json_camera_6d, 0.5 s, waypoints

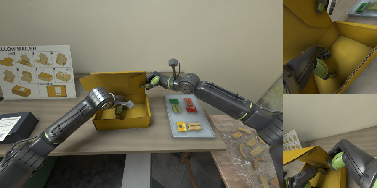R 2 -49 587, -89 35 30, 1 -64 76, 0, tips 14 32 122, 21 45 124, 5 48 124, -12 53 120, -27 49 109. L -99 97 617, 1 75 66, -25 64 -73, 61, tips 12 -7 124, 21 -83 125, 4 -83 125, -13 -84 122, -27 -87 109. Base. Head -3 41. Camera 1354, 0 -76 -66
{"right": {"position": [0.002, -0.049, 0.587], "rotation": [-0.459, -0.681, -0.571, 0.005, -0.645, 0.765], "gripper": 0.000, "thumb": [0.014, 0.032, 0.122], "index": [0.021, 0.045, 0.124], "middle": [0.005, 0.048, 0.124], "ring": [-0.012, 0.053, 0.120], "little": [-0.027, 0.049, 0.109]}, "left": {"position": [-0.099, 0.097, 0.617], "rotation": [0.969, 0.156, -0.190, -0.246, 0.642, -0.726], "gripper": 0.061, "thumb": [0.012, -0.007, 0.124], "index": [0.021, -0.083, 0.125], "middle": [0.004, -0.083, 0.125], "ring": [-0.013, -0.084, 0.122], "little": [-0.027, -0.087, 0.109]}, "base": [0.000, 0.000, 0.000], "head": [-0.055, 0.715]}

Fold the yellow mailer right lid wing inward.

{"right": {"position": [-0.012, -0.045, 0.586], "rotation": [-0.457, -0.652, -0.605, -0.110, -0.633, 0.766], "gripper": 0.000, "thumb": [0.014, 0.031, 0.122], "index": [0.021, 0.046, 0.124], "middle": [0.005, 0.049, 0.125], "ring": [-0.012, 0.054, 0.120], "little": [-0.027, 0.050, 0.109]}, "left": {"position": [-0.099, 0.106, 0.627], "rotation": [0.970, 0.156, -0.187, -0.243, 0.644, -0.726], "gripper": 0.058, "thumb": [0.016, -0.010, 0.124], "index": [0.021, -0.083, 0.125], "middle": [0.004, -0.084, 0.125], "ring": [-0.013, -0.084, 0.122], "little": [-0.028, -0.086, 0.109]}, "base": [0.000, 0.000, 0.000], "head": [-0.053, 0.712]}
